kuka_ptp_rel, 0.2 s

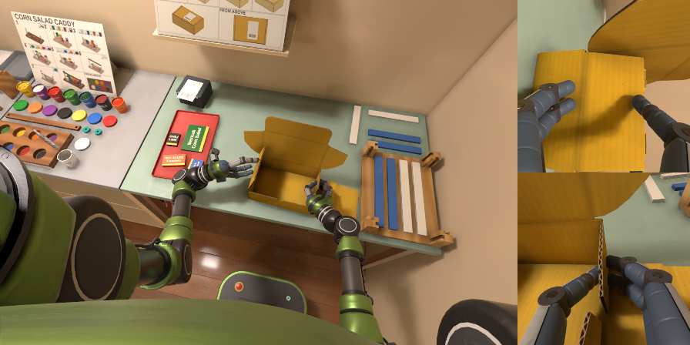R joints -4 -15 87 80 -42 15, 529 -115 36, 88 8 -46, 7 -100 -3, 0, tips 0 -5 145, 12 9 147, -12 9 145. L joints 20 3 63 115 -99 56, 512 132 114, 48 -85 -23, -5 -28 96, 66, tips 0 42 146, 12 -41 147, -12 -41 147. Torso joints 755. Base. Camera 92 16 891, 45 10 -89, 21 -98 0

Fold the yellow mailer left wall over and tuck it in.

L: PTP_REL {A1 -0.81, A2 -2.72, A3 7.21, A4 -6.44, A5 4.85, A6 -0.55}
L: GRIP(59.7)
L: SET_thumb({thumb_x 0.0, thumb_y -5.3, thumb_z -0.1})
L: SET_index({index_x 0.0, index_y 3.4, index_z -0.4})
L: SET_middle({middle_x 0.0, middle_y 4.9, middle_z -0.4})
